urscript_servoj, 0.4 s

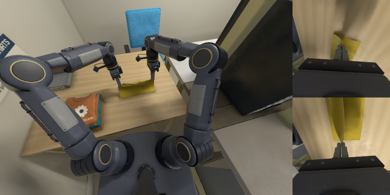R joints -12 46 12 68 -22 90 -70, 508 -90 82, -25 -3 -97, 95 15 -26, 2. L joints 6 38 27 82 -24 83 136, 471 135 80, -25 -12 -96, 92 29 -27, 2. Torso joints 387. Base. Head -5 58. Camera 42 -6 586, 53 -5 -85, -9 -100 0
servoj([-0.2049, 0.8091, 0.2082, 1.1790, -0.3921, 1.5643, -1.2196]) # right
rq_move(250) # right
servoj([0.1009, 0.6559, 0.4676, 1.4279, -0.4144, 1.4517, 2.3656]) # left
rq_move(250) # left
set_torso([0.387])
set_base([0.000, 0.000, 0.0000])
set_head([-0.0858, 1.0130])

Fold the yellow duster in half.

servoj([-0.2048, 0.9359, 0.1941, 1.0160, -0.3928, 1.6367, -1.2417]) # right
rq_move(255) # right
servoj([0.1200, 0.7471, 0.4525, 1.3229, -0.4083, 1.4753, 2.4234]) # left
rq_move(255) # left
set_base([0.000, 0.000, 0.0003])
